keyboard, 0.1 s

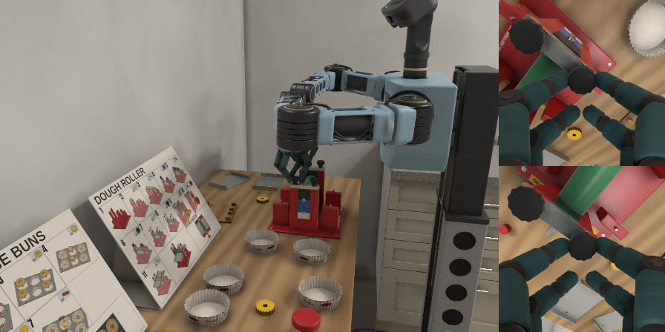R 166 433 1359, 0 100 0, -90 0 -43, 20, tips 18 -18 131, 19 19 131, -19 12 129, -19 -12 129. L 120 433 1193, 1 100 0, -90 1 -43, 20, tips 19 18 131, 19 -18 131, -19 -9 129, -19 9 129. Base. Camera 612, -1 32 95, 100 2 0

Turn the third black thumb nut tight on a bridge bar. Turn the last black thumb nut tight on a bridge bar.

R> d3 e12 x15 ring 0 1 -1 L> d4 e12 x15 thumb 0 1 0 index 0 -2 1 middle 0 -1 0 ring 0 2 0
